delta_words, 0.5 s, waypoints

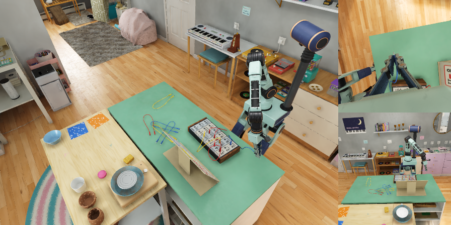R 489 1158 818, 19 96 -22, -74 0 -67, 7. Base. Camera 1342, -4 68 73, 100 6 0

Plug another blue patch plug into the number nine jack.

R left 100 up 14 away 160 tipaway 25 ccw 4 tipleft 24 close 7 B500500500
